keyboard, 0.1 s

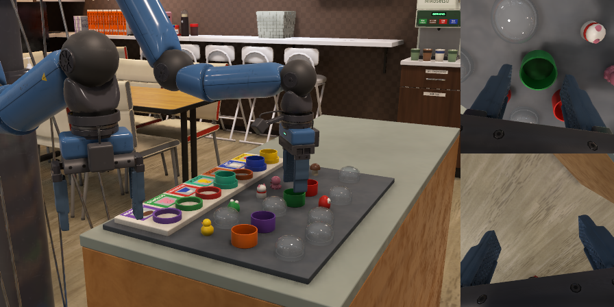R -188 287 701, 0 100 0, 93 0 38, 94. L 138 361 1064, 0 100 0, -21 0 98, 59. Base. Camera 1226, 0 27 96, 100 1 0

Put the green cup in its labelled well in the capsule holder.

L> f7 w1
